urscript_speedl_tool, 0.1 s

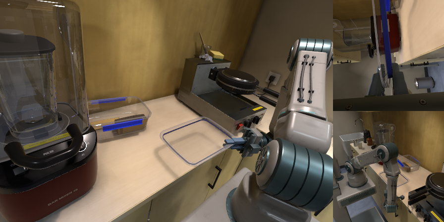R 301 418 527, -98 2 -22, 2 100 0, 11. Camera 504, 8 51 86, 99 -16 0

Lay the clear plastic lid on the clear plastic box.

speedl(in_tool([0.044, -0.084, 0.194, 0.04, 0.08, 0.00]), a=5)
rq_move(255)
